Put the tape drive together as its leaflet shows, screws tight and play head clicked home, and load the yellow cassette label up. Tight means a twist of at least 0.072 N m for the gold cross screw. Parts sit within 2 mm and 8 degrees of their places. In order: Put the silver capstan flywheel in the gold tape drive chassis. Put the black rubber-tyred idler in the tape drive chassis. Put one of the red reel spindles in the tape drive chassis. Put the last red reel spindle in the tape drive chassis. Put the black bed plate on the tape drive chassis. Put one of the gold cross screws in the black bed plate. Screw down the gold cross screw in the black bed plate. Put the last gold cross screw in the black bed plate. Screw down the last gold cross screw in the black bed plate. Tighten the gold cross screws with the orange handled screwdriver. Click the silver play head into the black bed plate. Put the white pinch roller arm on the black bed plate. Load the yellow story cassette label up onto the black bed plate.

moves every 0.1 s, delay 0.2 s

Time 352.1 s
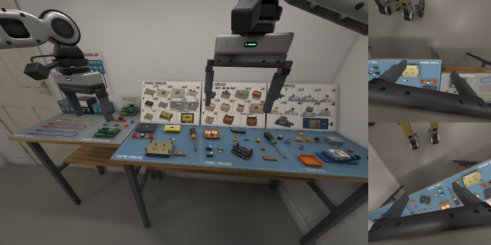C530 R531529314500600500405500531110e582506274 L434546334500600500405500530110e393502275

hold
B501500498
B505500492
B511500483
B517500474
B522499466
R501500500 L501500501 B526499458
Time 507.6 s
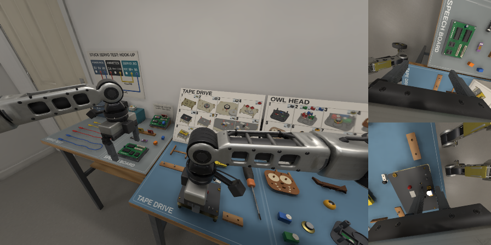C530 R513599300500600500468500405021e582539283 L450581338500600500532500595102e393532293

R500490500
R503481503500501500500
R512483513500504500500
R522489524500508500500
R529496531500510500500
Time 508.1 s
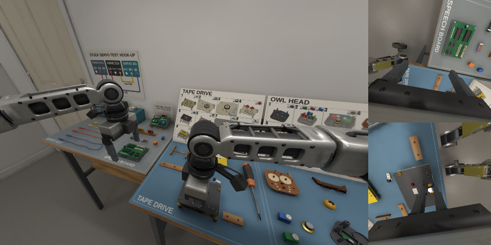C530 R515594302500600500466500406021e584536282 L450581338500600500532500595102e393532293

R532500535500511500500
R533503535500511500500
R531506533501510500500e507501497
R523512524501508500500
R514518515500505500500
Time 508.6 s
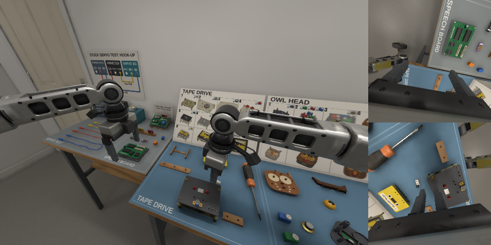C530 R532594320500600500448500415021e591537279 L450581337500600500532500595102e393532293

R507520507
R502518503501501500500
R500511500
R500504500
hold
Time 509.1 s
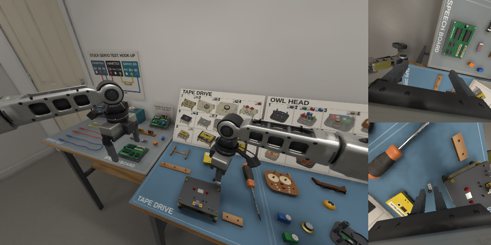C530 R535603324500600500444500417021e591542279 L450582337500600500532500595102e393532293

hold
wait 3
R500509499500498500500
R499517499500497499500
R500519500
R500515500500499500500
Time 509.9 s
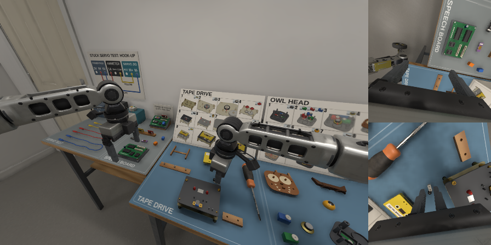C530 R535607324500600500445500416021e591544279 L450582337500600500532500595102e393532293

R500509499
hold
hold
R500500500500500500479
hold
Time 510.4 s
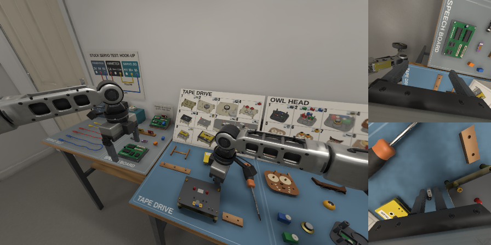C530 R535611324500600500446500416021e591546279 L450582337500600500532500595102e393532293

hold
hold
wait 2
R500489500
R500477500
R499468499e501480501
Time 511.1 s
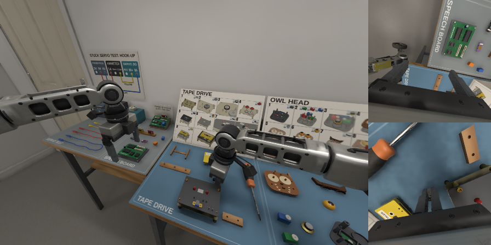C530 R535610324500600500446500416009e591545279 L450582337500600500532500595102e393532293

R498465495499499500500
R492470483499496500500
R486480470500493500500
R481489462500490500500
R479496458500489500500
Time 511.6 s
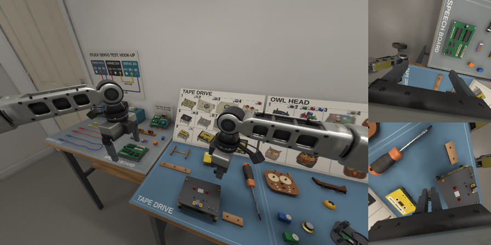C530 R532594317500600500451500413009e593536278 L450581337500600500532500595102e393532293

R480499457500490500500e500498500
R482501461499491500500e496498502
R488507475499493500500e497502502
R494512489e499505501
R498510497
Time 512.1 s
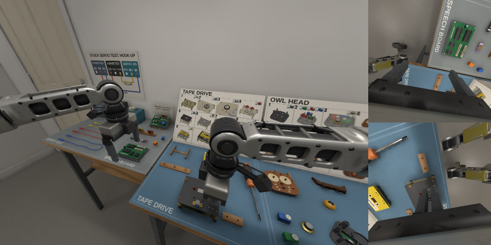C530 R523594297501600501467501406009e592536278 L450581338500600500532500595102e393532293

hold
hold
R500500500
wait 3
R501502500498500501500
R502504499497500502500
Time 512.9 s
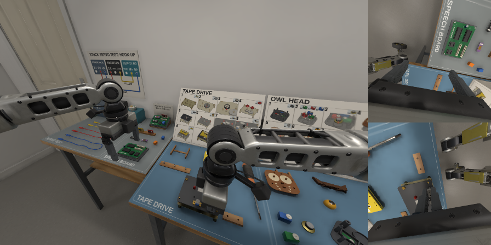C530 R522595296500600500468500405009e592536279 L450580337500600500532500595102e393532293

hold
hold
hold
R500503500
R500506500
R500508500
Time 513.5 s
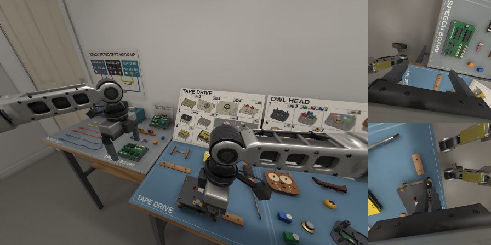C530 R523596296499600498468497405009e593537278 L450580337500600500532500595102e393532293

R500508500
hold
hold
R500501500500500500514 L513502502500507500500
R500499500500500500507 L528504504500514500505
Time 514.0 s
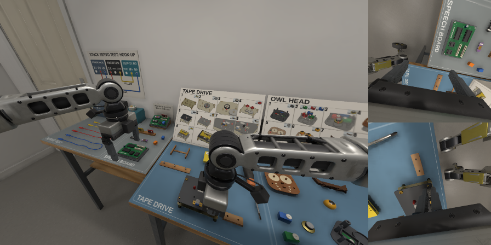C530 R523599296499600498468497405009e593539278 L450580338500600500532500595102e393532293

R502490502 L542506507500520500500
R507479500 L550507508500524500500
R523479497 L554507508500526500500e539495531
R540485495 L555508508500527500500e543495529
R550489494 L555508508500527500500e546498526
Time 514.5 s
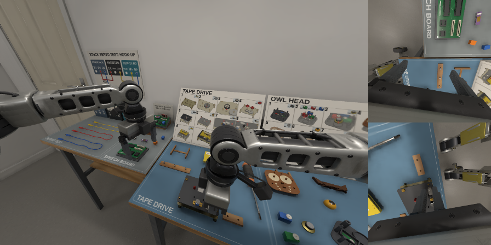C530 R525594296499600498468497405016e597535276 L469583341500600500562500579107e409529307

R552490493 L554508508500526500500e547501522
R552491493501500499500 L553507509501526499500e547503518
R552492494 L554507509501526499500e548503514
R552491494 L554508508500526500500e553503511
R552491494 L554508509500527500500
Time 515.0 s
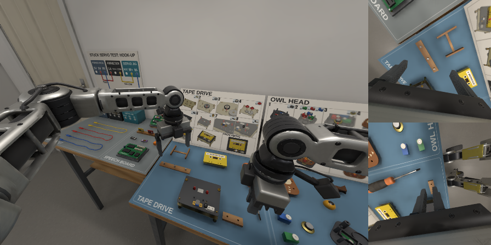C530 R552589292499600499468499405016e618534256 L499588345500600500592500539107e435530319

R552492494 L554507509501527499500
R552492494 L553507509501526499503
R552491494501500499500 L548510508501524500500
R549491494 L541513507501520500500
R540493495 L525517505501512499500
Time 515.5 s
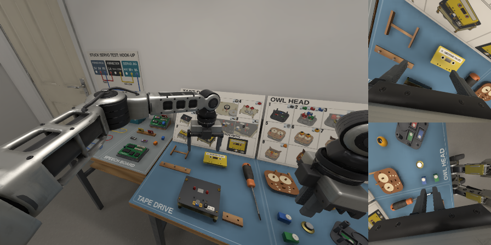C530 R581584289499600499468499405016e629535233 L528592350500600499599500490110e466535320

R528495496 L510519503500505499500
R514498498 L501513503
L500504501501500500500
hold
R500500500
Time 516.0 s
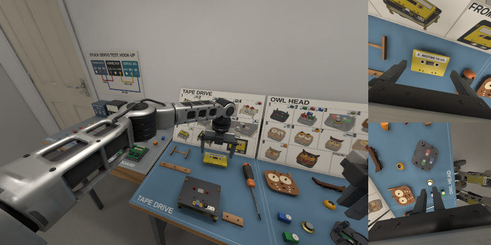C530 R597581287500600500468500405016e631535224 L538600352500600499596500474110e475540317

hold
hold
hold
L500509501
L500517501e502505499
L500519500
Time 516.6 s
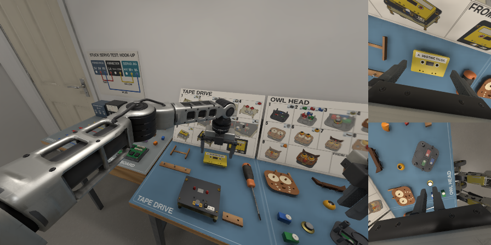C530 R597581287500600500468500405016e631535224 L538601352500600500597500474110e475540318

L500515500
L500510500
hold
hold
L500499500500500500460
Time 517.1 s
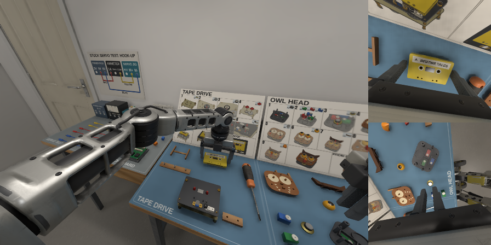C530 R597582287500600500468500405016e631535224 L538608352500600500597500474110e475543317

L500500500500500500460
L500500500500500500460
L500500500500500500490
L500500500500500500490
L500500500500500500490
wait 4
L500489500
L499477499
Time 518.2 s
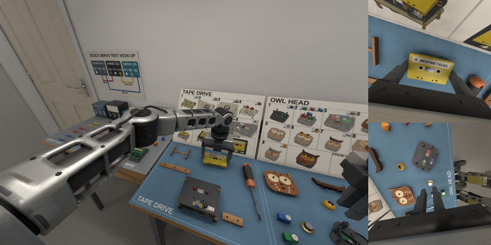C530 R597582287500600500468500405016e631535224 L538608352500600500597500474099e475543317

L498468495
L497468487
L494476473499501500500e481483505
L490487461499502500500e474485505
Re500496499 L488493454500502500500e476492505
